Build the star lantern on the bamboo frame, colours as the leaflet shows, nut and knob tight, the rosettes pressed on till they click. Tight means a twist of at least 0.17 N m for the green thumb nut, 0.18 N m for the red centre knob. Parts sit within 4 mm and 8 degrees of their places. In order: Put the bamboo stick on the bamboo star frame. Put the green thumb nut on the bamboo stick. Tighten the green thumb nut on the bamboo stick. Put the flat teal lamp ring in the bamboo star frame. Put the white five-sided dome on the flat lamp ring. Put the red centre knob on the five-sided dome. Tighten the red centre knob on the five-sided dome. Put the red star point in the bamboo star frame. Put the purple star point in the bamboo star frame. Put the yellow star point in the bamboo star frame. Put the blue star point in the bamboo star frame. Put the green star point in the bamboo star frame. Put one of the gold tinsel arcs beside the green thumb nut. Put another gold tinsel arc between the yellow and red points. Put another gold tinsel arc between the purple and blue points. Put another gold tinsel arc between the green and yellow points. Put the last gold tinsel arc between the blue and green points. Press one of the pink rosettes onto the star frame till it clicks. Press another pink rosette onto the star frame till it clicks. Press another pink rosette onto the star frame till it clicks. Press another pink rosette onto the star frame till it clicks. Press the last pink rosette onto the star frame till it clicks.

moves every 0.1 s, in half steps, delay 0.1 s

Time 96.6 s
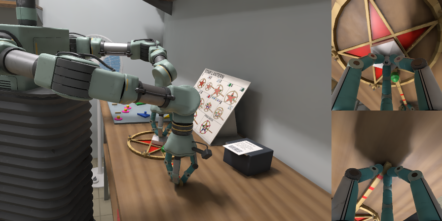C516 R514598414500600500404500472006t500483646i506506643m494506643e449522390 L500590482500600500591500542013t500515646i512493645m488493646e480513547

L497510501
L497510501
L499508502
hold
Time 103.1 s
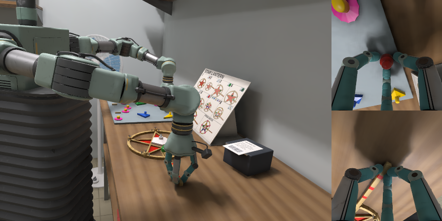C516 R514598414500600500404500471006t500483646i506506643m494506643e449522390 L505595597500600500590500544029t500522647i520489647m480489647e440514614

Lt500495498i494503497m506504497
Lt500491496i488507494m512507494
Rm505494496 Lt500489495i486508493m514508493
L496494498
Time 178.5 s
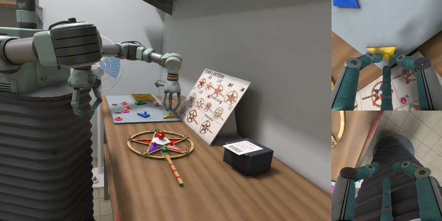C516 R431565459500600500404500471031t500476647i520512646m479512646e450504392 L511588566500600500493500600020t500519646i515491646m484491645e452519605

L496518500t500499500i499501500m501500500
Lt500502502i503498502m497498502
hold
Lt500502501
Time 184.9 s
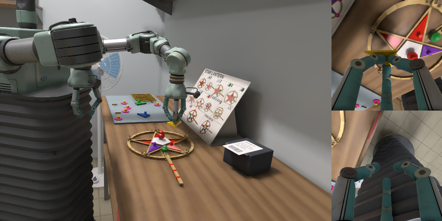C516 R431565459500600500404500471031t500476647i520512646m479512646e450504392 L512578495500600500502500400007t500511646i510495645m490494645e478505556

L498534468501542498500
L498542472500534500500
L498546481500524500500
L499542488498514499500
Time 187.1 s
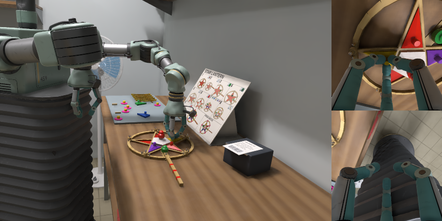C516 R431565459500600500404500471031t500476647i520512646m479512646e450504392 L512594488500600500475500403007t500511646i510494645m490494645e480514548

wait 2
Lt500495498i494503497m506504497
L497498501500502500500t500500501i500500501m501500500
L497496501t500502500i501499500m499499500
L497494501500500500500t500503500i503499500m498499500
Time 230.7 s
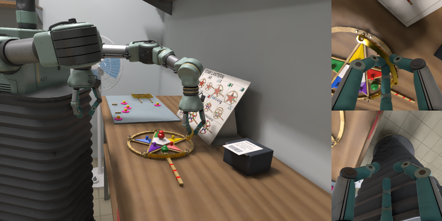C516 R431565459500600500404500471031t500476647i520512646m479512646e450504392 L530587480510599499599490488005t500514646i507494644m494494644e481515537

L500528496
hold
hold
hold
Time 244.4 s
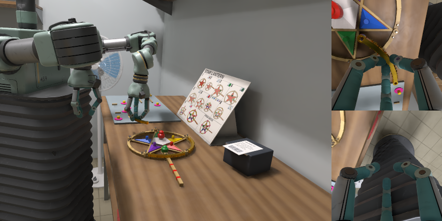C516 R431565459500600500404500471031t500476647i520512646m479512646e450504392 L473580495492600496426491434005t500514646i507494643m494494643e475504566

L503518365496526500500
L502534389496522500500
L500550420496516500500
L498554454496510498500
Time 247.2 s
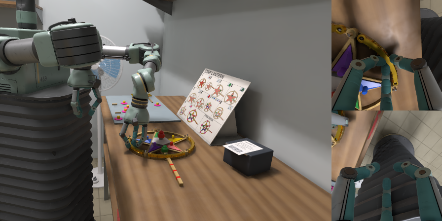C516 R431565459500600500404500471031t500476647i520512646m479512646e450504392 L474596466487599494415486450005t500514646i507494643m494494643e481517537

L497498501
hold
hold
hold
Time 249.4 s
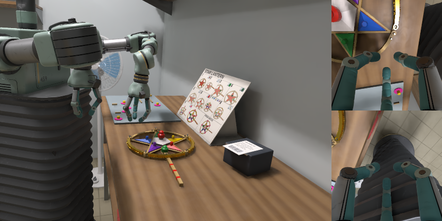C516 R431565459500600500404500471031t500476647i520512646m479512646e450504392 L472580500489599495428489431031t500524647i520488646m480488646e474505569

L491498639505472498500
L490498640504472500500
L491498639504474500500
L491498639504474500500
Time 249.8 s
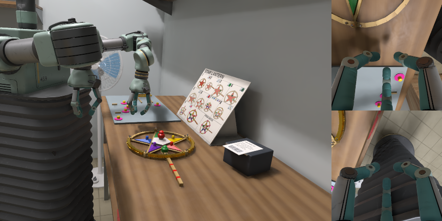C516 R431565459500600500404500471031t500476647i520512646m479512646e450504392 L471580524491599495440491420032t500524647i521488646m480488646e463505591

L491498639505474498500
L492496637505474498500
L490496636505474498500
L492496637505474498500
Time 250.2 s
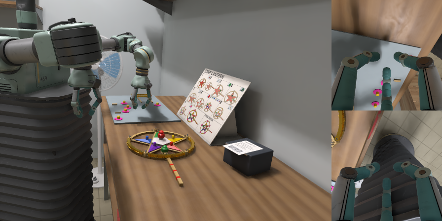C516 R431565459500600500404500471031t500476647i520512646m479512646e449504392 L470580548493600496453493412032t500524647i521488646m479488646e445508610

L491498639505472498500
L491498639505472498500
L491498639504472497500
L491498639504474497500
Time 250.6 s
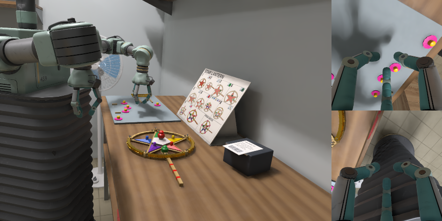C516 R431565459500600500404500471031t500476647i520512646m479512646e449504392 L469580572494600497468495405032t500524647i521488646m479488646e425514622

L491496639504474497500
L492496637505474498500
L493496638505474498500e436532511
L493496638505474498500e447532507
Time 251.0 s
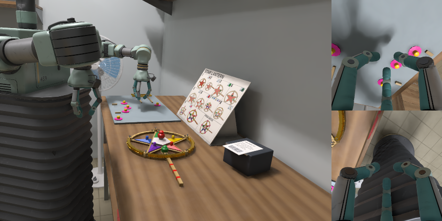C516 R431565459500600500404500471031t500476647i520512646m479512646e449504392 L468580595496600497483496402032t500524647i521488646m479488646e408521628

L493496640505472498500
L491496639504472497500
L491498639504472497500
L491498639504474497500
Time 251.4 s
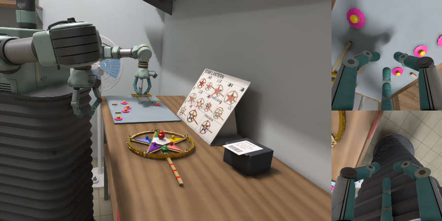C516 R431565459500600500404500471031t500476647i520512646m479512646e449504392 L467580619497600498499498400032t500524647i521488646m479488646e399526629

L492496637504474497500e502496501
L492496637504474497500e513496500
L492498637504474497500e525494499
L493500635504474497500
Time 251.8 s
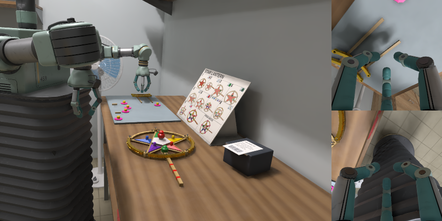C516 R431565459500600500404500471031t500476647i520512646m479512646e449504392 L466580643499600498515498401032t500524647i521488646m479488646e397526629

L492510619504476497500
L494518597505480498500
L495528564
L497528537503494499500
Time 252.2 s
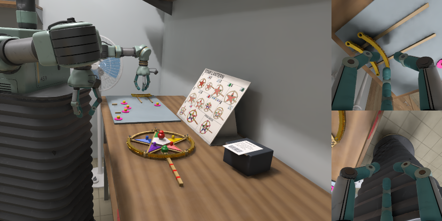C516 R431565459500600500404500471031t500476647i520512646m479512646e449504391 L465583663500600499528499404032t500524647i521488646m479488646e403523628

L497520514
hold
hold
hold
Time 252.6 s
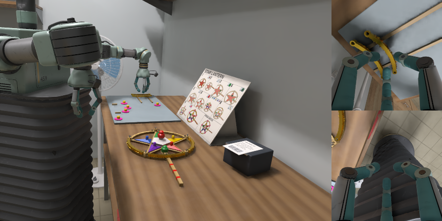C516 R431565459500600500404500471031t500476647i520512646m479512646e449504391 L465586666500600500529500404032t500524647i521488646m479488646e406523628

hold
hold
L497496496
L498494495
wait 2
L497496496
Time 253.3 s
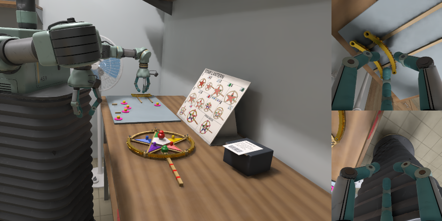C516 R431565459500600500404500471031t500476647i520512646m479512646e449504391 L465586666500600500529500404032t500524647i521488646m479488646e405523628

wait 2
L496514498t500498500i499500500m501501500
L495530497t500494498i494503498m506504498
L495542497t500498499i498501499m502501499
L496538498t500495498i494504498m506504498
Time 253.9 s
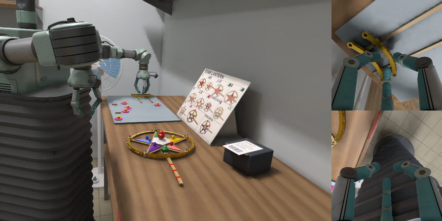C516 R431565459500600500404500471031t500476647i520512646m479512646e449504391 L465590666500600500529500404025t500521646i518490645m482490646e406523628

L498524499t500500501i500500501m500500501
L498510499t500496499i496502499m504503499
Lt500503502i503498502m497498502
Lt500503501m497498501
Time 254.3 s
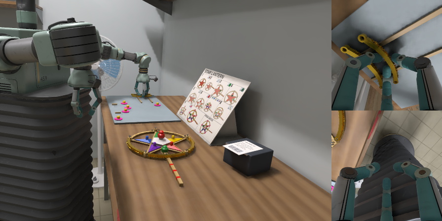C516 R431565459500600500404500471031t500476647i520512646m479512646e449504391 L465594666500600500529500404019t500518645i515491645m485492645e407523628

Lt500503501
Lt500496500i497502500m503502500
Lt500495500m504502500
Lt500495500i495503500m504502500
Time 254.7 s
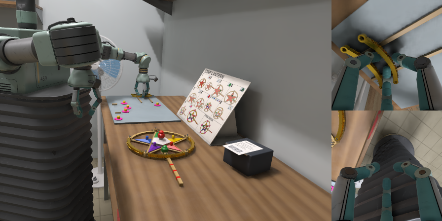C516 R431565459500600500404500471031t500476647i520512646m479512646e449504391 L465594666500600500529500404022t500519647i517490647m483491646e407523628

Lt500495500i496502500m504502500
Lt500499500i499500500m501500500
Lt500496498i495503497m505503497
Lt500492495i491506494m509506494
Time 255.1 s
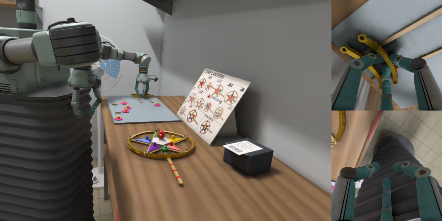C516 R431565459500600500404500471031t500476647i520512646m479512646e449504391 L465594666500600500529500404015t500516647i513492647m487492647e407523628

Lt500490495i488508493m512508493
Li491506495m509507495
L497494496t500490495i495506497m505506497
L497490496i494506496m506506496
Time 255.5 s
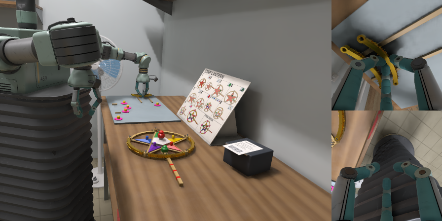C516 R431565459500600500404500471031t500476647i520512646m479512646e449504391 L465594666500600500529500404006t500514646i507494643m493494643e407523628

L497480496
L498468495500498500500
L503448481500492500500
L507436463500484500500
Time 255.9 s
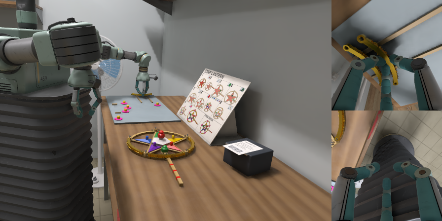C516 R431565459500600500404500471031t500476647i520512646m479512646e449504391 L465592666500600500530500405005t500514646i507494643m493494643e406523628

L515434434503472499500
L522444412503462499500
L528462395503456499500e491506500
L531476390501452498500e503506499
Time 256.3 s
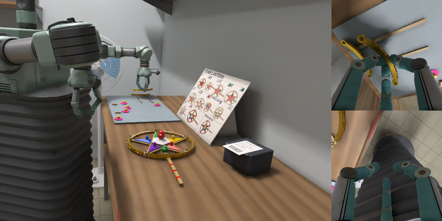C516 R431565459500600500404500471031t500476647i520512646m479512646e449504391 L468582655501600501545501411005t500514646i507494643m493494643e402523629

L531488390501452498500e510504498
L532492391501452498500e520498496
L531496390501452498500
L531496390499450497500
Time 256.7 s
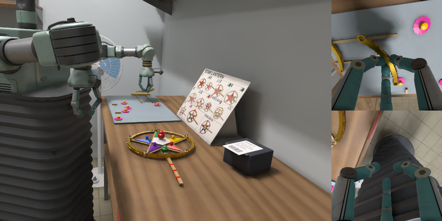C516 R431565459500600500404500471031t500476647i520512646m479512646e449504392 L474580637501600503568502427005t500514646i507494643m493494643e403524628

L529496389499450497500
L531496390499450497500
L531498390501452498500
L531496390502452496500
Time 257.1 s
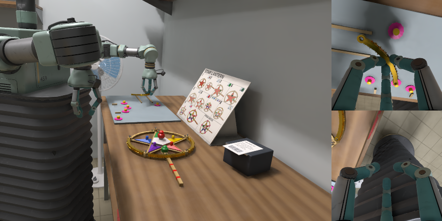C516 R431565459500600500404500471031t500476647i520512646m479512646e449504392 L480580618501600503586501449005t500514646i507494643m493494643e408522628

L531496390500452496500
L531496390500450496500
L531496390500450496500
L531496390500450496500
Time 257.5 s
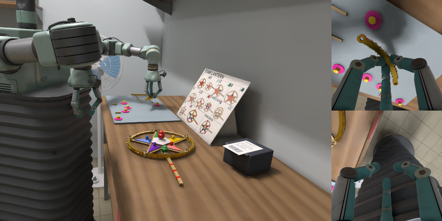C516 R431565459500600500404500471031t500476647i520512646m479512646e449504392 L485580600502600505597499475005t500514646i507494643m493494643e418517625

L531496390500452496500e579464463
L531496390500452496500
L531496390500452496500
L531496390500450496500
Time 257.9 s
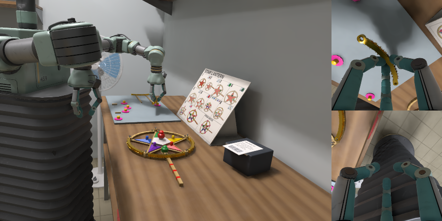C516 R431565459500600500404500471031t500476647i520512646m479512646e449504392 L491580581503600506600497503005t500514646i507494643m493494643e431511619

L531498390500450496500
L531496390498450495500
L531496390498452495500
L531496390498452495500
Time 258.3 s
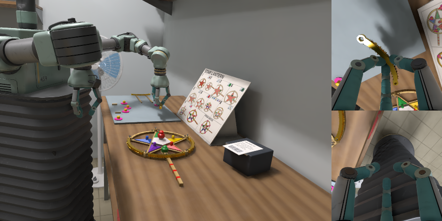C516 R431565459500600500404500471031t500476647i520512646m479512646e449504392 L496580563503600507595495532005t500514646i507494643m493494643e445508610

L531496390500452496500
L531498390500452496500
L531496390500452496500e574500410
L531496390500452496500e569500407
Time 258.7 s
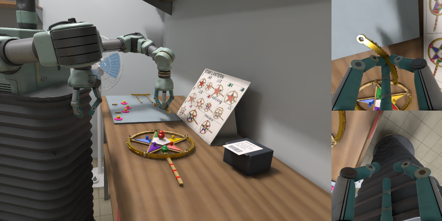C516 R431565459500600500404500471031t500476647i520512646m479512646e449504392 L502580544503600508582492557005t500514646i507494643m493494643e458508597

L531496390499450493500e564502404
L531500390499452493500
L531508390499452493500
L529516394499454493500
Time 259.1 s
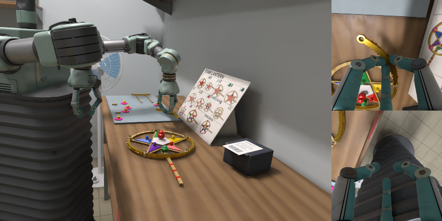C516 R431565459500600500404500471031t500476647i520512646m479512646e450504392 L508580526504599510562490577005t500514646i507494643m493494643e469508582

L523534409500460496500
L518548428500468496500
L510554458499480497500
L505546478
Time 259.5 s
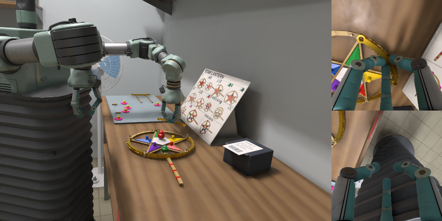C516 R431565459500600500404500471031t500476647i520512646m479512646e450504392 L512587511504599511543489590005t500514646i507494643m493494643e476512567

L501528494
hold
hold
hold
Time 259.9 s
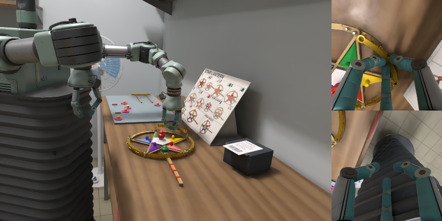C516 R431565459500600500404500471031t500476647i520512646m479512646e450504392 L513592509504599510541489591005t500514646i507494643m493494643e477517564

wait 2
L497498501
L496498503
hold
L497498501
hold
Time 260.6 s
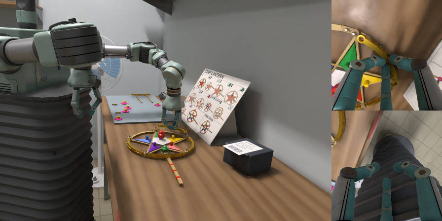C516 R431565459500600500404500471031t500476647i520512646m479512646e450504392 L513592510505599510541489591005t500514646i507494643m493494643e477517564

hold
L498500499
L498504499
L498508499
L497508501500498500500
L499508502
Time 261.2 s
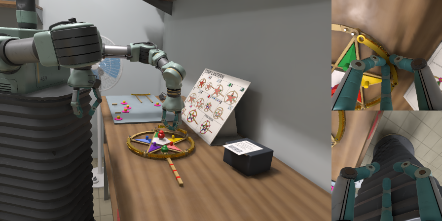C516 R431565459500600500404500471031t500476647i520512646m479512646e450504392 L513593510505599510541489591005t500514646i507494643m493494643e477518564

L499508502
L498510499
L498510499
L496510498
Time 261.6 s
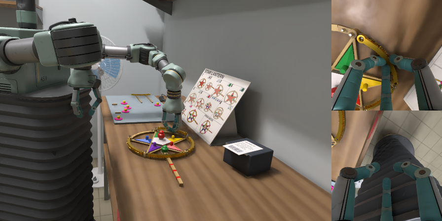C516 R431565459500600500404500471031t500476647i520512646m479512646e450504392 L513595510504599510540489591005t500514646i507494643m493494643e477519564

L497510501
L497508501
hold
L498496499
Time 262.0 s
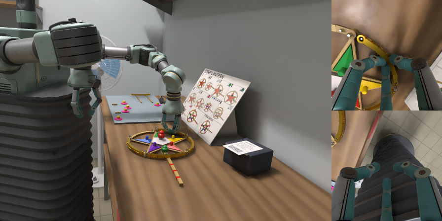C516 R431565459500600500404500471031t500476647i520512646m479512646e450504392 L513596510504599510540489591005t500514646i507494643m493494643e477520564

hold
hold
hold
hold
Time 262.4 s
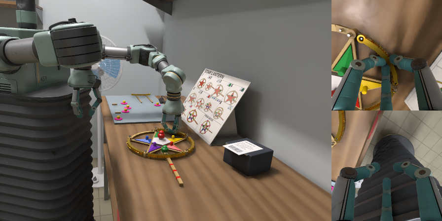C516 R431565459500600500404500471031t500476647i520512646m479512646e450504392 L513596510504599510540489591005t500514646i507494643m494494643e477520564

L497498501
Lt500495498i497503498m503503498
L497498501499502502500t500499500i500501500m501500500
L497496501t500501500i501499500m499499500
Lt500502499i503499500m498499500
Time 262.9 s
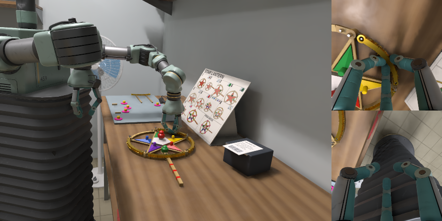C516 R431565459500600500404500471031t500476647i520512646m479512646e450504392 L513596510504599510541489591007t500515646i507494643m493493643e477520564

L497490501t500503499i504498500m496498500
L498478499501498498500t500507500i508497501m492497501
L496460503i510496502m490496502
L494440513i509497503m491497503
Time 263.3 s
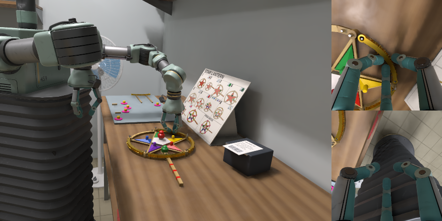C516 R431565459500600500404500471031t500476647i520512646m479512646e450504392 L513595510504599510540489591018t500521646i513491644m488491644e477519564

L487430536498496499500
L478428567498492499500t500501500m497499501
L467440597497486501500
L461458617497484501500i501499500m499500500
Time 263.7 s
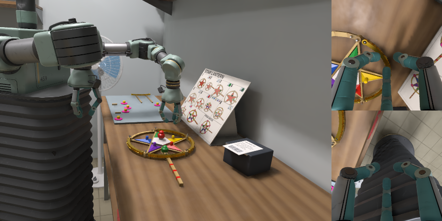C516 R431565459500600500404500471031t500476647i520512646m479512646e450504392 L511584517504599509538490592030t500523646i520489646m481488646e475513570

L459476627497484501500
L458488629498484499500
L458496629498484499500
L458496629497484501500
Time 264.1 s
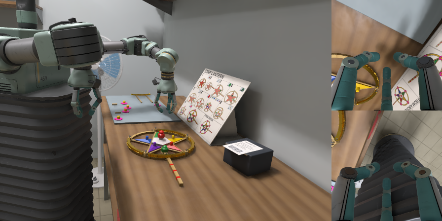C516 R431565459500600500404500471031t500476647i520512646m479512646e450504392 L504580538504600508529491595031t500524646i520488646m480489646e465511589

L458498629497484501500
L458496629497484501500
L458498629500484500500
L458498629500484500500
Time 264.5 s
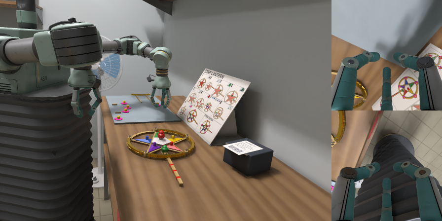C516 R431565459500600500404500471031t500476647i520512646m479512646e450504392 L497580560503600506519493598031t500524646i520488646m480489646e450512606

L458498629500484500500
L458496629497484501500
L458496629497482501500
L458496629497482501500
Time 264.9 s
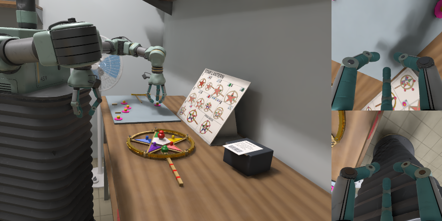C516 R431565459500600500404500471031t500476647i520512646m479512646e449504392 L491580582502600505510495599031t500524646i520488646m480489646e433515618

L458496629498484499500
L458496629498484499500
L458496629500484500500
L458498629499484502500
